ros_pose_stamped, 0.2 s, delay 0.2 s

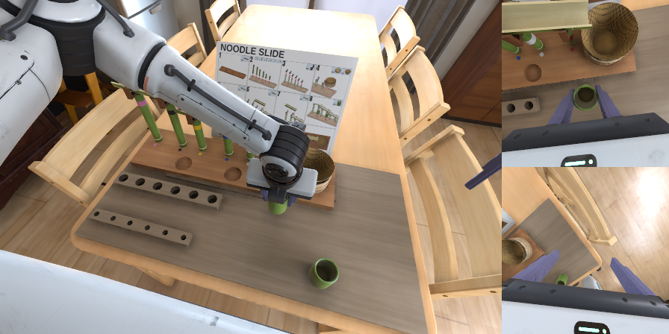R 389 -343 971, 0 0 -100, -72 -70 0, 128. L 437 21 785, 26 -1 -97, -1 -100 1, 50. Base. Head 14 52. Camera 143 18 1280, 60 15 -79, 24 -97 0
right_pose: {position: {x: 0.3888, y: -0.3426, z: 0.9714}, orientation: {x: -0.922, y: 0.388, z: -0.001, w: 0.001}}
right_gripper: {position: 0.1280}
left_pose: {position: {x: 0.4373, y: 0.0213, z: 0.7854}, orientation: {x: 0.991, y: -0.007, z: 0.132, w: 0.004}}
left_gripper: {position: 0.0499}
base: {forward: 0.0000, left: 0.0000, turn_left: 0.000}
head: {pan: 0.246, tilt: 0.907}

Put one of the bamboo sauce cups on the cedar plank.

right_pose: {position: {x: 0.3886, y: -0.3424, z: 0.9717}, orientation: {x: -0.922, y: 0.388, z: -0.001, w: 0.000}}
left_pose: {position: {x: 0.4644, y: 0.1182, z: 0.7935}, orientation: {x: 0.991, y: -0.007, z: 0.131, w: 0.001}}
left_gripper: {position: 0.0402}
base: {forward: -0.0002, left: 0.0000, turn_left: 0.000}
head: {pan: 0.247, tilt: 0.905}
